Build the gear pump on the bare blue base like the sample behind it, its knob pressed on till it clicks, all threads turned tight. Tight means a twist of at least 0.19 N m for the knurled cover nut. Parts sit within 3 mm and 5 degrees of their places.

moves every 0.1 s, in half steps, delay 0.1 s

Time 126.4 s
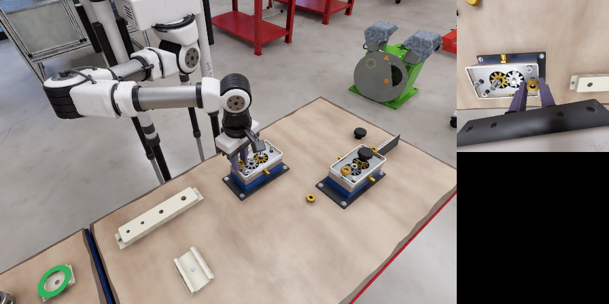C546 R498632362500600501423500437024e407572367

R503500497499628502500e505474504
R503500497499628502500
R503500497499630502500
R501500496500630503500
R501500496500628503500e509466505
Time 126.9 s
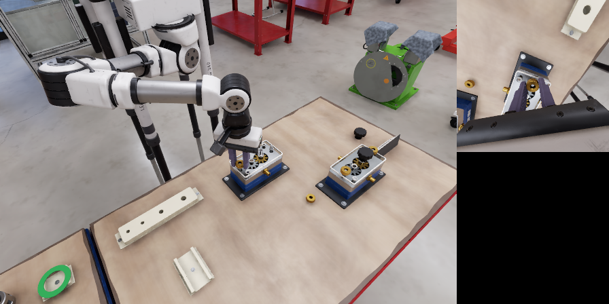C546 R498632362501600500409501542024e407565368

R500500497500628503500
R500500497500618503510
R500500497500578503500
hold
hold
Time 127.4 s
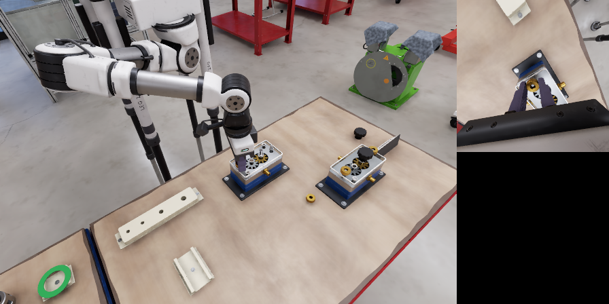C546 R498632361501600500476500597028e409557370

hold
hold
hold
hold
R500500500500452500500
R500500500500404500500e492536491
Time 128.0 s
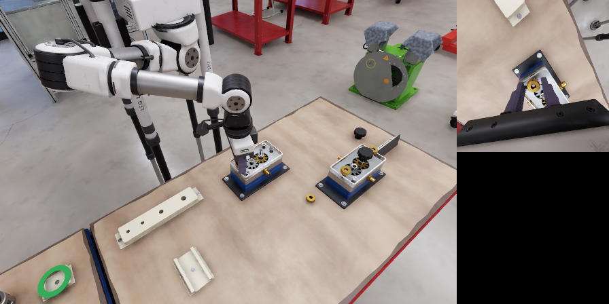C546 R498632361500600500475500597034e409557370

R500500500501376498500
R500500500501372498500
R500500500498372499500
R500500500498372499500
R500500500501370498500
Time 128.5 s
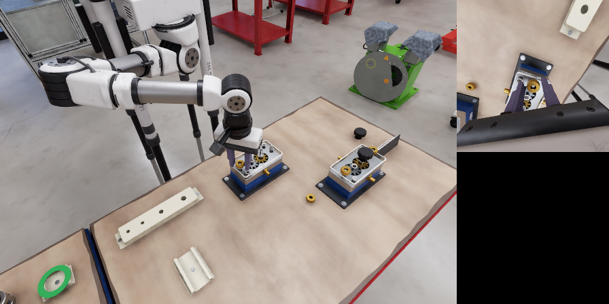C546 R498632361500600500403500524034e408565368

R500502500501370498500
R500502500500372497500
R500500500498372499500
R500498500498370499500
R502500501500370500500e504532493
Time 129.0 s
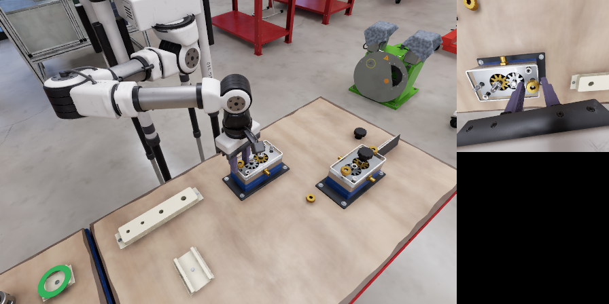C546 R498632361500600500436500423034e407572366

R500502500500372500500
R500500500501372498500
R500500500501372498500
R500500500501370498500
R500500500498370499500
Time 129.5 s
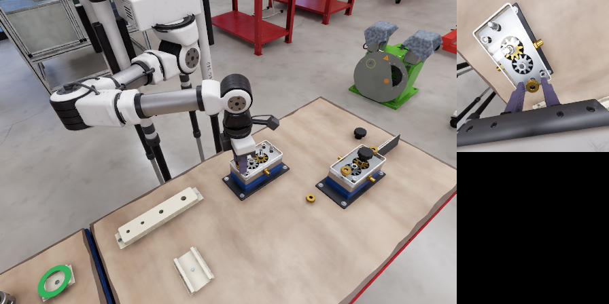C546 R498632361500600500541500409034e408579365

R500500500498372499500
R500500500500372500500
R500500500501372498500
R500500500501370498500
R500500500501370498500
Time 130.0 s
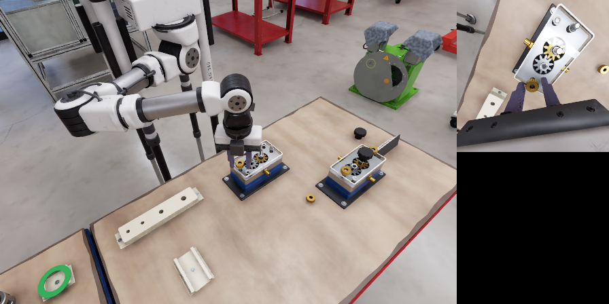C546 R498632361500600500600500498034e408583365

R500500500500370500500
R500500500498372499500
R500500500498374499500
R500500500500382500466
R500500500500422500500
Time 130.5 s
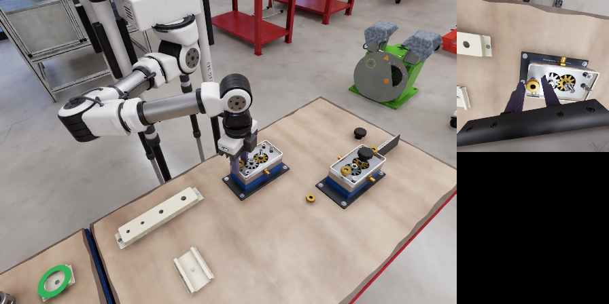C546 R498632361500600500546500589034e408587365

hold
R500500500
R501500498500500500500
hold
R501500498500508500500e504508498
R500500500500548500500
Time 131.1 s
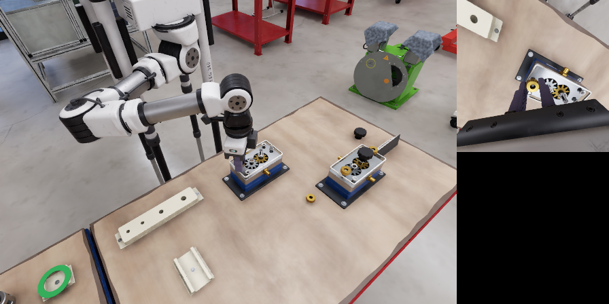C546 R498632361500600500524500597024e409588364

R498500499500594500500
R500500500500622500500
R500500500502628501500
R500500500502628501500e503488500
R500500500500628503500
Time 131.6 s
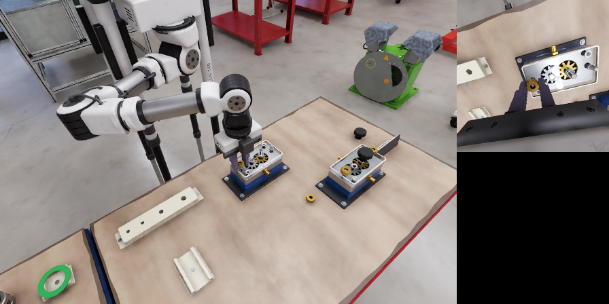C546 R498632361500600500590500544024e408586365

R500500500500628503500
R500500500499630502500
R503500500499630502500
R503500500500628503500
R503500500502628501500
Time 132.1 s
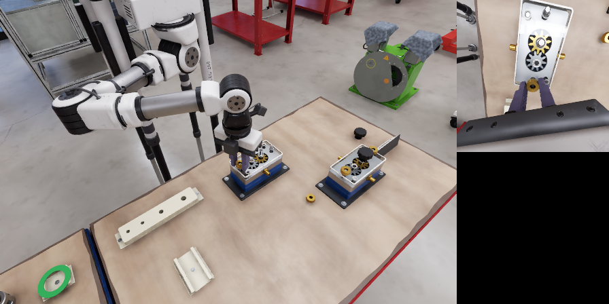C546 R498632361500600500579500439024e407582365

R503500500502630501500e502484501
R503500500500630500500
R503500500500630500500
R504500498500628500500
R504500498500628503500e503478500
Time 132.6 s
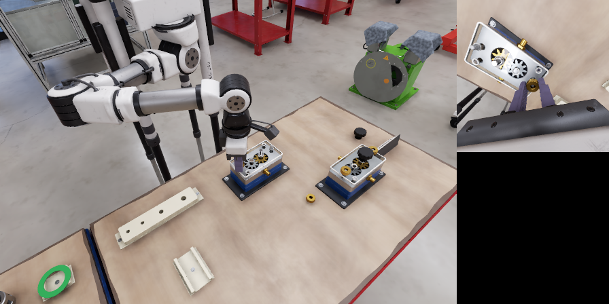C546 R498632361500600500479500402024e407577366

R504500498500630503500
R503500497500630500500
R503500497497630500500
R503500497499628502500
R503500497499628502500e505474504
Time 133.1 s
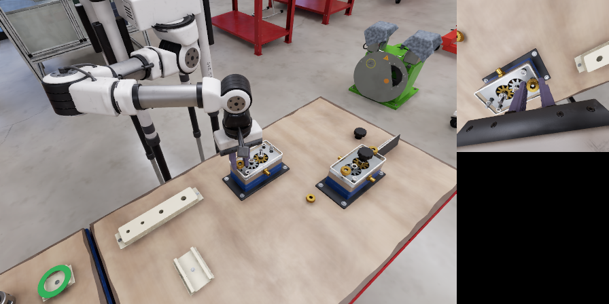C546 R498632362500600500403500476024e407570367

R503500497499630502500
R501500496499630502500
R501500496500628503500
R500500497500628503500e508466507
R500500497500618503510
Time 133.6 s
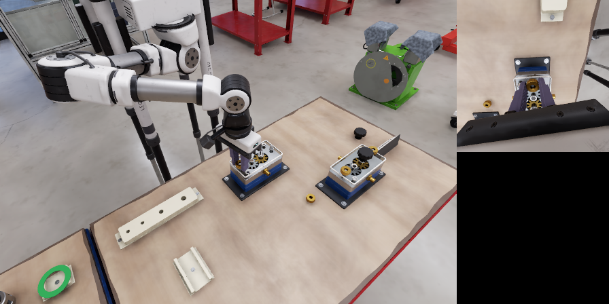C546 R498632361501600500445500583024e408561369

R500500497500578503500
hold
hold
hold
hold
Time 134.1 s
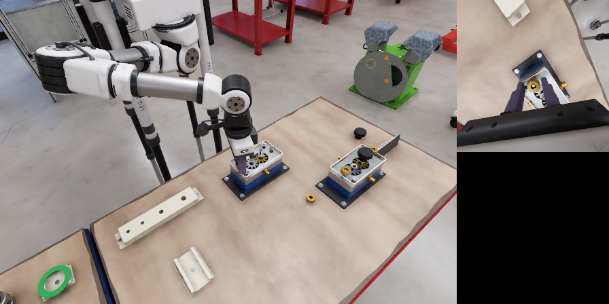C546 R498632361500600500476500597034e409558369

hold
hold
R500500500500462500500
R500500500500424500500
R500500500501394498500
R500500500500380497500
